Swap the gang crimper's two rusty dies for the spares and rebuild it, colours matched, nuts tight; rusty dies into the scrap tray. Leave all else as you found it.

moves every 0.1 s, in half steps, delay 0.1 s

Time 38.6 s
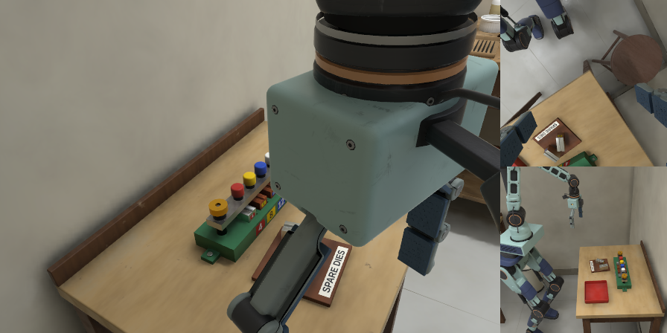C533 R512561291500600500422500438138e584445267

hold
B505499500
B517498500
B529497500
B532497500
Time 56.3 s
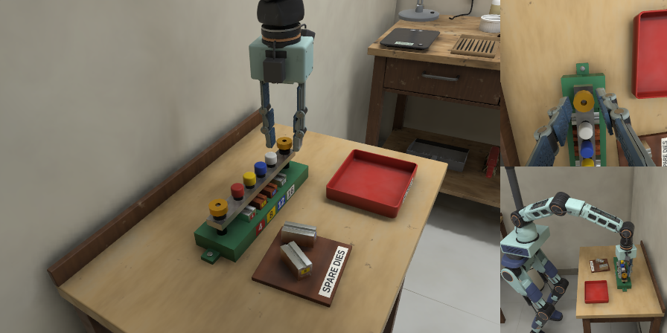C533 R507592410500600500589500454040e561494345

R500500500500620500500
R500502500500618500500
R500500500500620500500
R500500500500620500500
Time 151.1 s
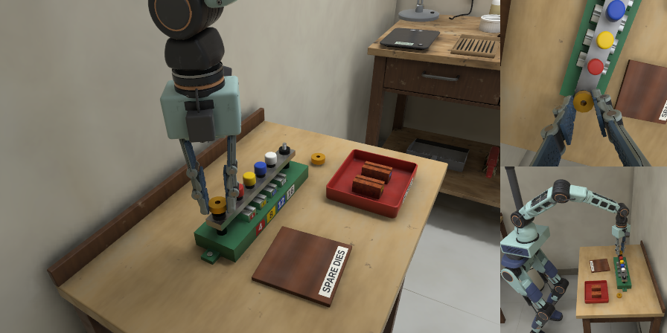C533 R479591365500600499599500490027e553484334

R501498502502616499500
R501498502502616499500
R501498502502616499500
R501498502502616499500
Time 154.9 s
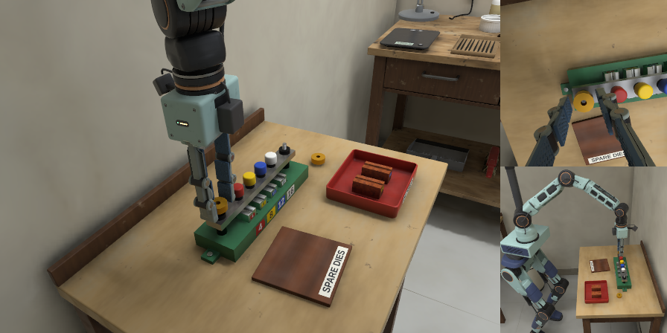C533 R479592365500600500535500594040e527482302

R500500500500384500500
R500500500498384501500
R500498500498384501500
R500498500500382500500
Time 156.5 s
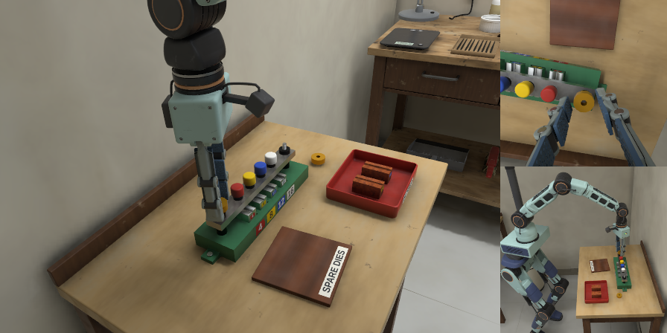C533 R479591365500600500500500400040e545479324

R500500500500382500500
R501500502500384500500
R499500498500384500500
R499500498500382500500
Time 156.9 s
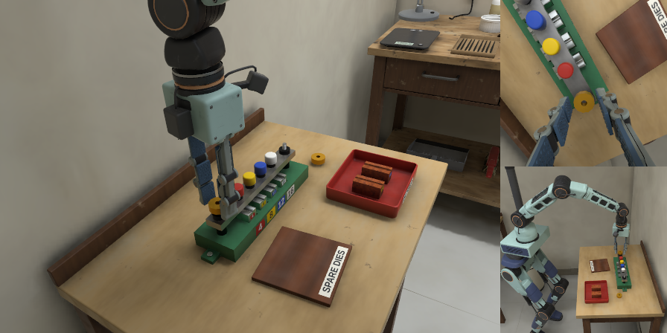C533 R479591365500600500576500435040e550481330

R500500500499384498500
R500502500499384498500
R500502500500384500500
R500500500500384500500
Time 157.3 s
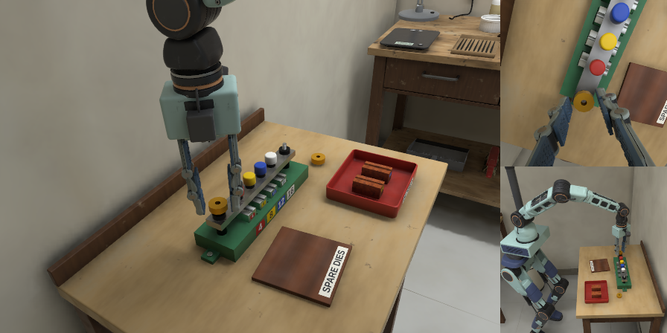C533 R479591365500600500599500517040e553484335

R500500500500382500500
R500500500498412501460
R500500500498458501500
hold
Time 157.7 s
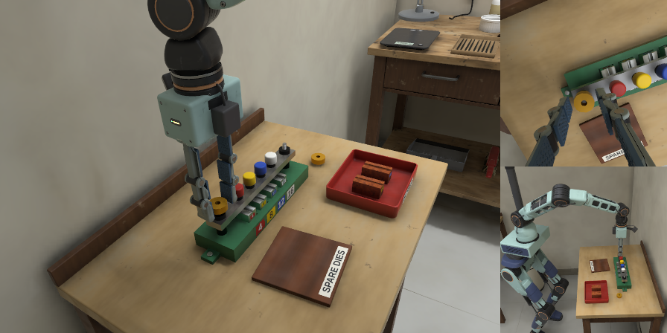C533 R479591365500600500557500582039e557487339

hold
R500500500
hold
R500500500500526500500
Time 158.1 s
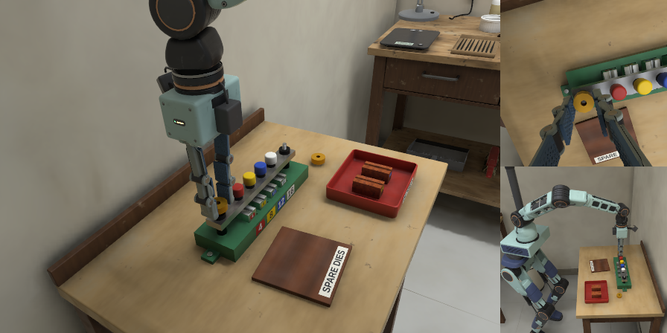C533 R479591365500600499553501585029e557488339

R500500500500572500500
R500500500500606500500
R500500500500616500500
R500500500500618500500
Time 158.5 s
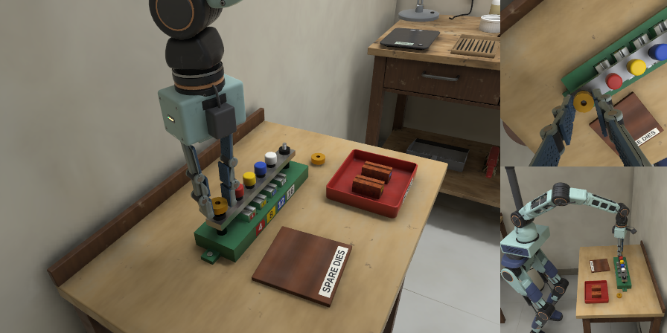C533 R479591365500600499585501553029e555486337

R500500500500616500500
R500500500500616500500e485488480
R500500500502616499500
R500500500502616499500
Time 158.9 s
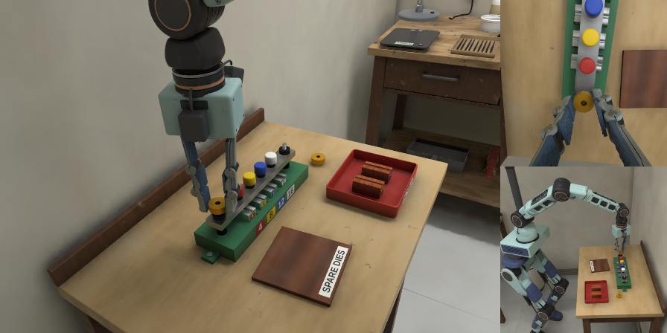C533 R479591365500600499595500469029e551482332

R500500500500616500500
R500500500500618500500
R500500500500618500500
R500500500500616500500
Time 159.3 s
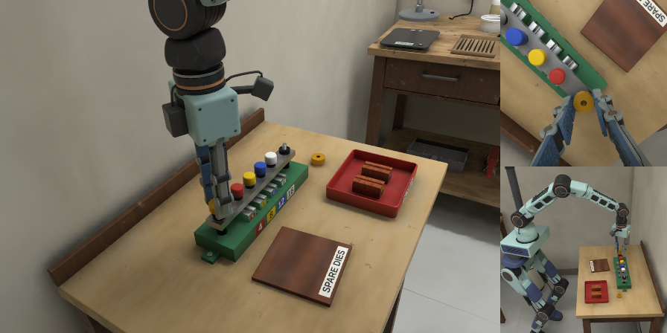C533 R479591365500600499537499407029e547480326

R500500500500616500500
R500500500500616500500
R500500500500616500500
R500500500500616500500
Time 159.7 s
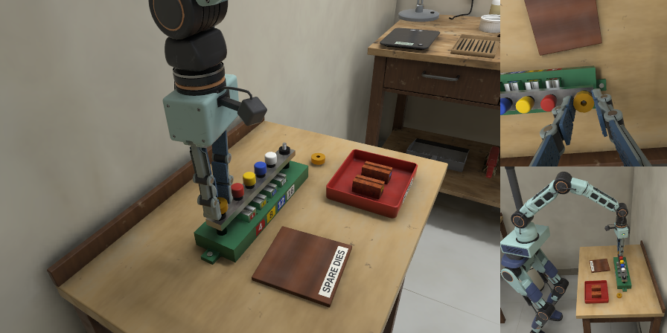C533 R479591365500600499453499412029e543478321

R500500500500616500500
R500500500500618500500
R500500500500618500500
R500500500500616500500
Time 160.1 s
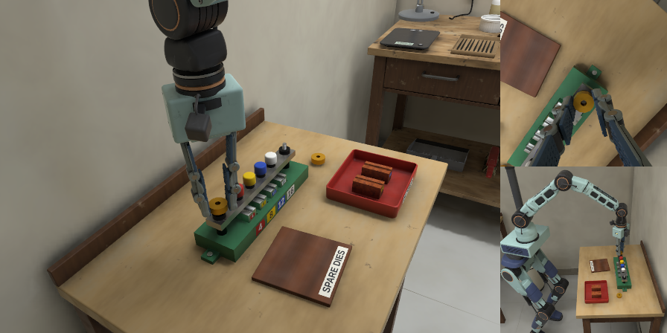C533 R479592365500600500402500479029e538478315

R500500500500616500500
R500500500500616500500
R500500500500616500500
R500500500500616500500
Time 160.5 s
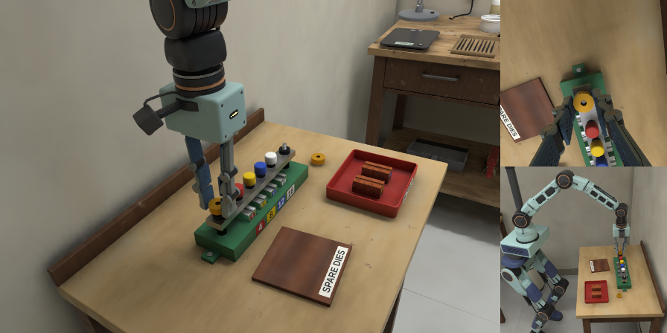C533 R479592365500600500421500562029e534479310

R500500500499616498500
R500500500499616498500
R500500500500618500500
R502500499500616500500
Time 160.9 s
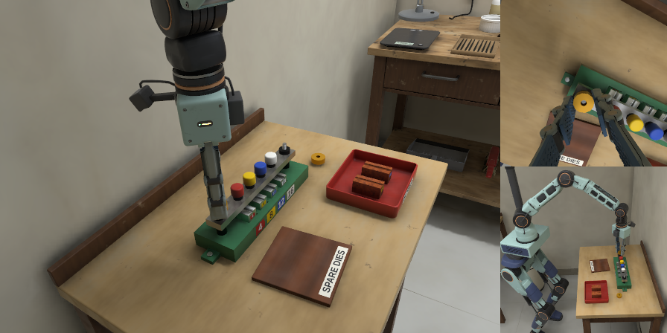C533 R479592365500600500497500600029e529481305

R500500500499614498500
R500500500499590498500
R500500500500546500500
hold
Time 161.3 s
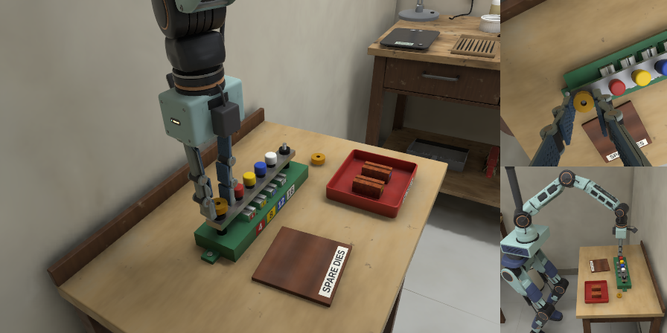C533 R479592365500600500569500572029e525483300

hold
R500500500500500500511
hold
hold
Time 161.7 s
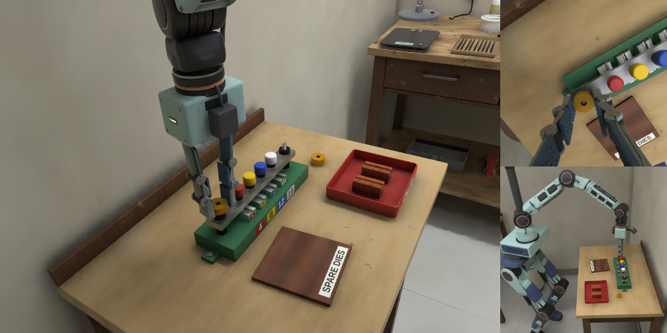C533 R479592365500600500573500568029e524483300

hold
R500500500500492500500
R502500499500450500500
R502500499500408500500
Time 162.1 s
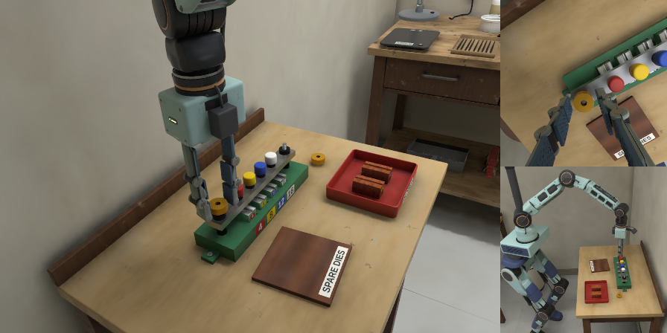C533 R479592365500600500572500570040e525483300

R500500500500388500500
R500500500500384500500
R500500500500384500500
R500500500500384500500
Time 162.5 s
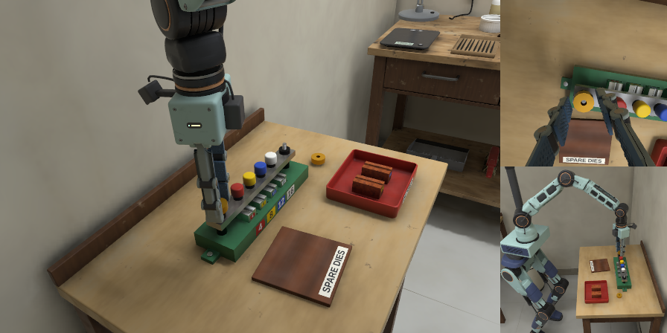C533 R479592365500600500503500600040e529481304

R500500500500382500500
R500498500500384500500
R500500500500384500500
R500500500498384501500
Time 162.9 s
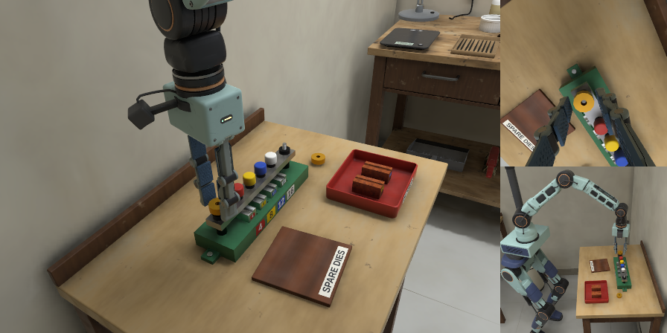C533 R479592365500600500425500567040e533479309

R500500500498384501500
R500500500500382500500
R500500500500384500500
R500500500500386500500
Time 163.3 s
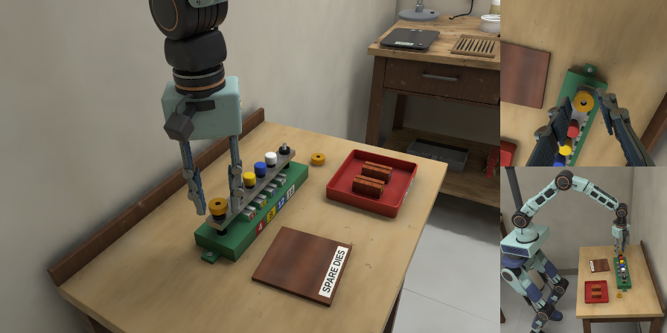C533 R479592365500600500401500485040e538478315

R501500502500384500500
R500500500500384500500
R500500500500384500500
R500500500500384500500
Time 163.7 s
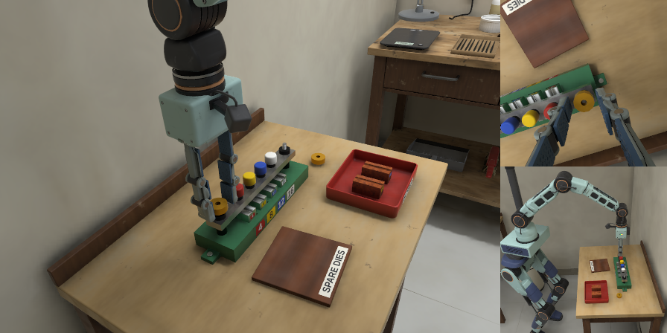C533 R479592365500600500448500415040e542478320

R500500500500384500500e523508532
R500502500500384500500
R500502500500384500500
R500500500499382498500
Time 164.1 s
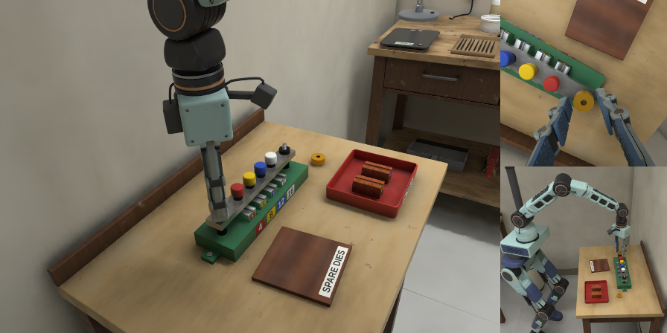C533 R479592365500600500531500405040e547480326

R500500500499382498500
R500500500500384500500
R500500500500386500500
R502500499500384500500
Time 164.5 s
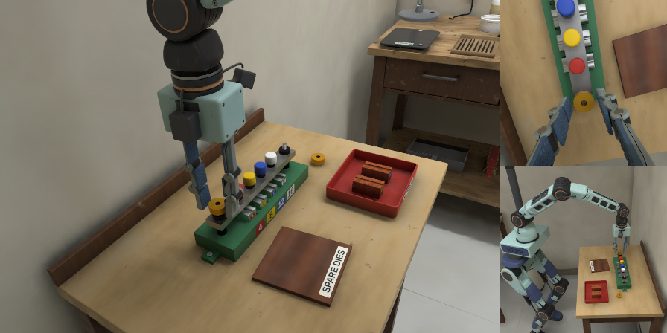C533 R479592365500600500593500464040e551482332

R500502500498382501500
R500500500498384501500
R500500500500386500500
R498500501500392500460
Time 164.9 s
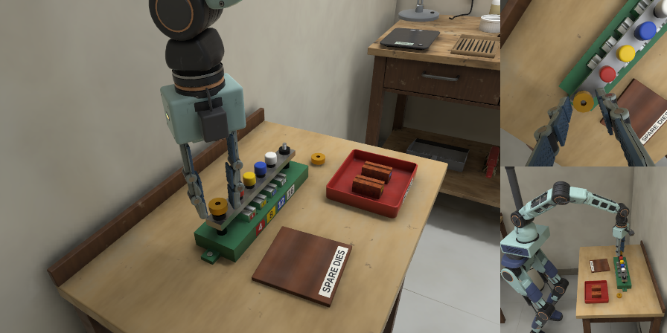C533 R479592365500600499588500548040e555486337

R500500500500432500500
R500500500500476500500
hold
hold
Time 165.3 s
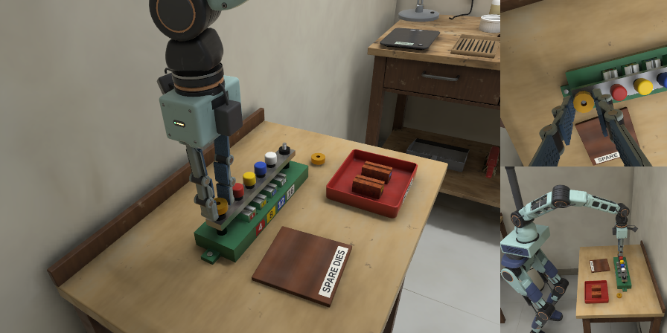C533 R479592365500600499553501585029e557488340

hold
R500500500500508500500
R500500500500548500500
R500500500500592500500
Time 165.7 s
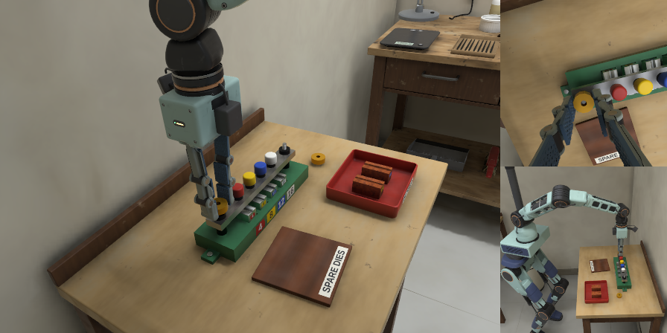C533 R479592365500600499555501584029e557488339

R500500500500614500500
R500500500500616500500
R500500500500614500500e487486479
R500500500500618500500
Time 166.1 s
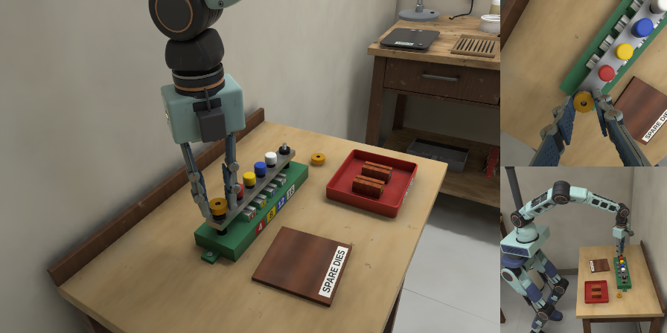C533 R479592365500600499597500523029e553484335

R499500498502616499500
R499500498502616499500
R500500500500616500500
R500500500500614500500
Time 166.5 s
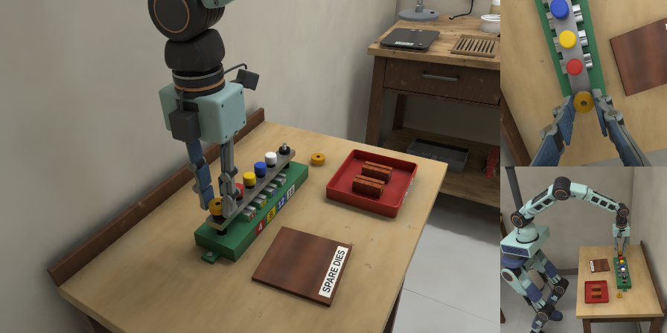C533 R479592365500600500580500439029e550481330

R500500500500614500500
R500500500500616500500
R500500500500618500500
R500500500500616500500
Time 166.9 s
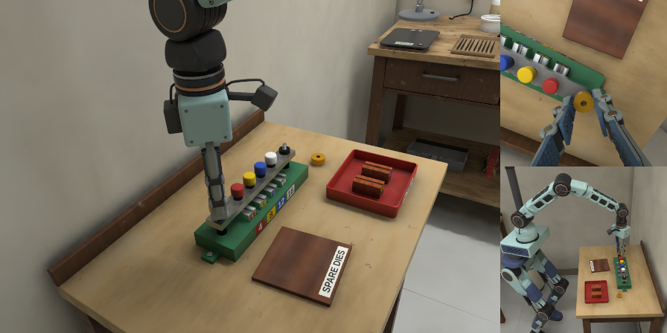C533 R479592365500600499505499400029e545479324

R500500500500618500500
R500500500500616500500
R500500500500616500500
R500500500500616500500
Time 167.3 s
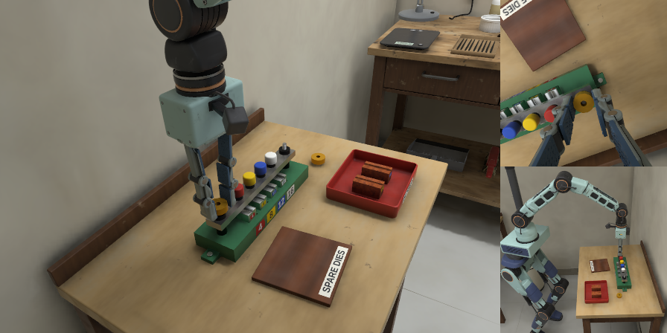C533 R479592365500600500427499432029e541478319

R500500500500616500500
R500500500500614500500
R500500500500616500500
R500500500500618500500
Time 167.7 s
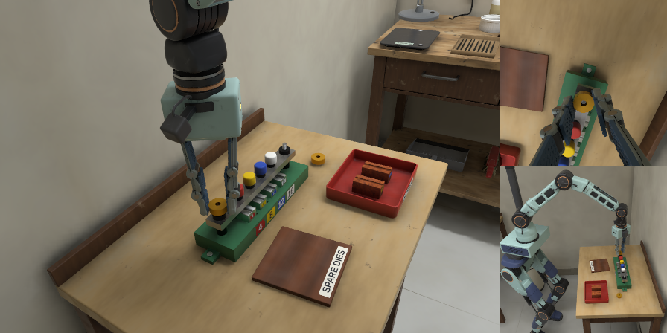C533 R479592365500600500401500512029e536478313

R500500500499616498500
R500500500499616498500
R500500500499618498500
R502500499499616498500
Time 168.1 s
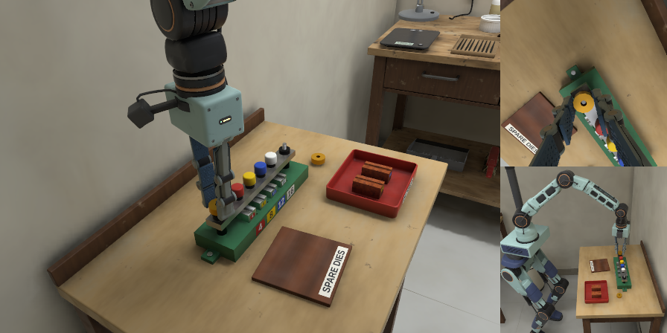C533 R479592365500600500445500584029e532479308

R502500499499614498500
R502500499499618498500
R502500499499618498500
R502500499500608500500
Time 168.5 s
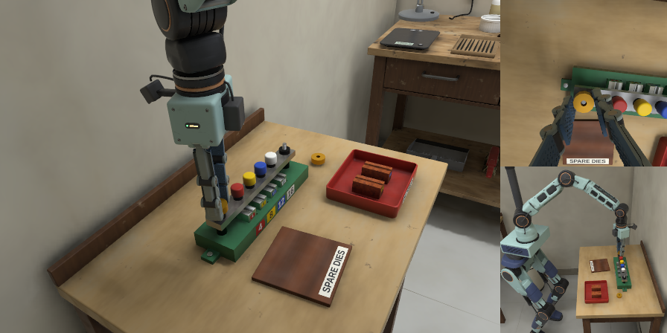C533 R479592365500600500529500596029e527482303

R502500499500568500500
hold
hold
hold
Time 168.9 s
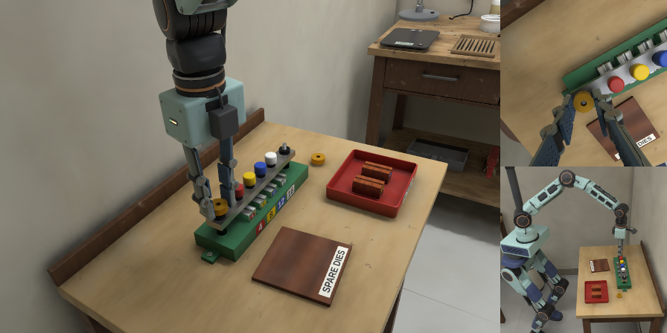C533 R479592365500600500573500568029e524483299

R500500500500500500511
hold
hold
R500500500
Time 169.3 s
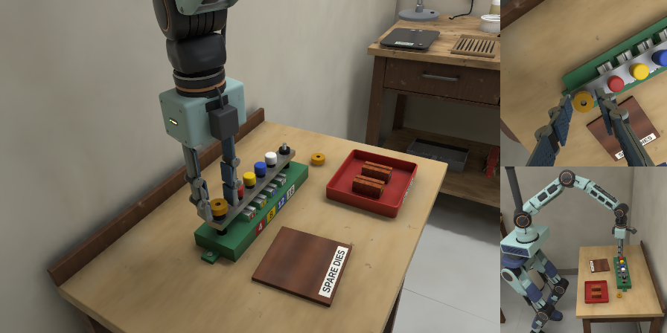C533 R479592365500600500573500568040e524483299

R500500500500472500500
R500500500500426500500
R500498500500396500500
R500500500500384500500
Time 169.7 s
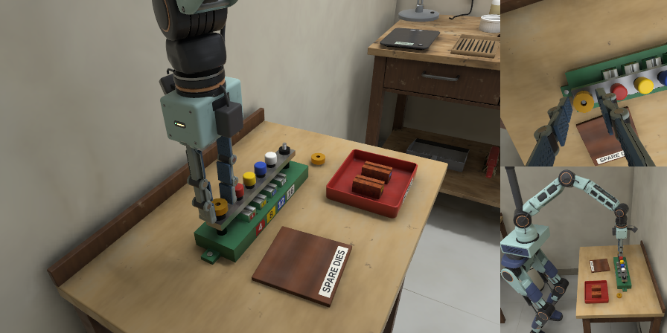C533 R479592365500600500545500589040e526483301

R500500500500382500500
R500500500500384500500
R500500500500384500500
R500500500500384500500
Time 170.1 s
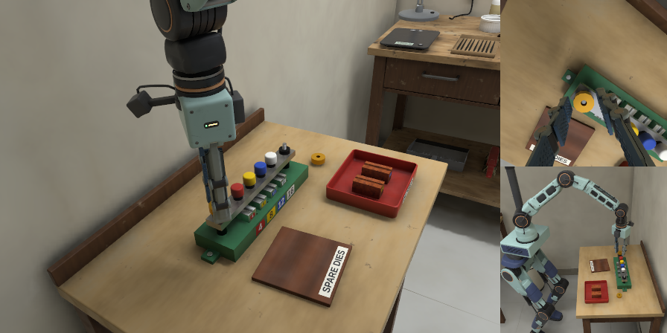C533 R479592365500600500460500592040e530480306

R500498500500384500500
R500498500500384500500
R500500500500384500500
R500502500500384500500
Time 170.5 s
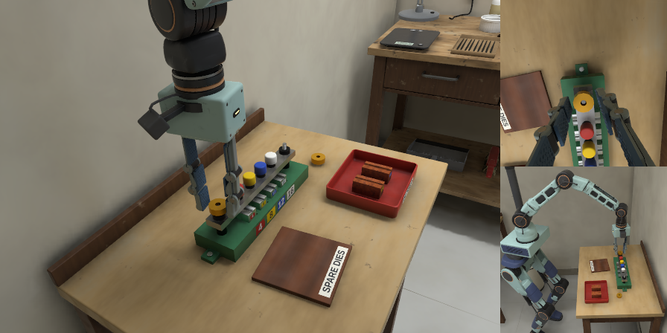C533 R479592365500600500404500529040e535479311

R500500500498384501500
R500500500500384500500
R500500500500382500500
R500500500500384500500
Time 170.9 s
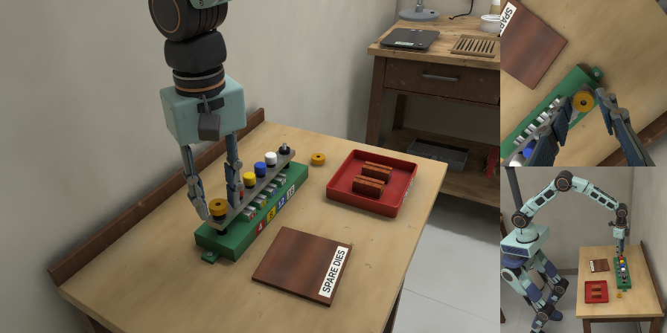C533 R479592365500600500417500445040e539478317

R501500502500384500500e525504532
R502500499499386498500
R500500500499384498500
R500502500500384500500
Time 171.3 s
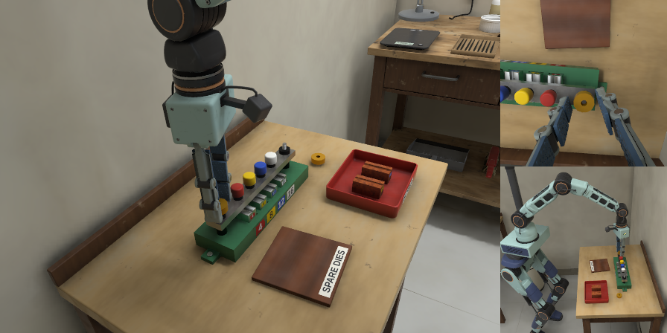C533 R479592365500600500489500401040e544479323

R500502500500384500500
R500500500500384500500
R499500498498384501500
R500500500497386499500
